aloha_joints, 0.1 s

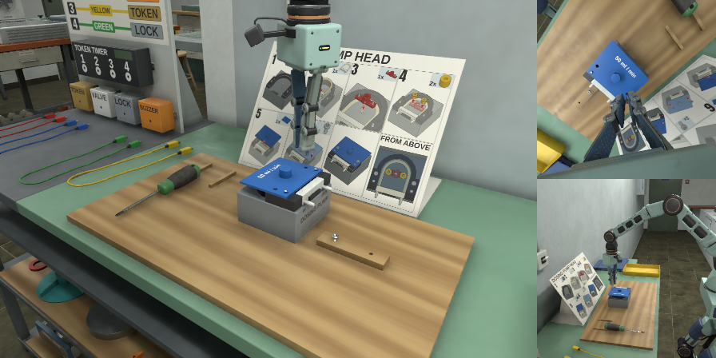R joints 11 42 6 81 -5 57 26, 606 -69 955, 1 0 -100, 49 87 0, 9. Torso joints 377. Base. Camera 65 -375 1191, 73 51 -45, 57 -82 0
[0.190, 0.734, 0.110, 1.417, -0.091, 0.988, 0.459, 0.07, 0.377, 0.000, 0.000, 0.000]

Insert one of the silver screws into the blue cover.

[0.191, 0.739, 0.111, 1.420, -0.091, 0.980, 0.458, 0.00, 0.377, 0.000, 0.000, 0.000]
